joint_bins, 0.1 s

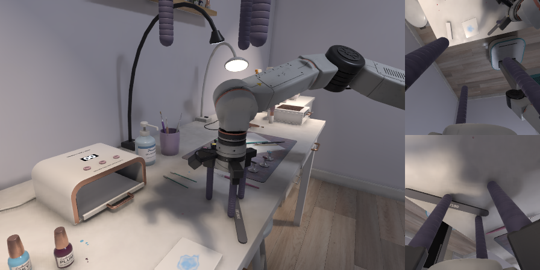R joints 110 -17 68 60 93 92 -56, 562 248 12, 0 0 -100, 99 14 0, 79. L joints 159 -16 -54 84 65 -117 -9, 494 445 371, 0 0 -100, 0 -100 0, 116. Torso joints 515. Camera 349 713 349, 50 -80 -31, -84 -54 3

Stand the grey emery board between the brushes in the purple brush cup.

129 130 129 134 127 126 119 175 128 128 128 128 128 128 128 255 128
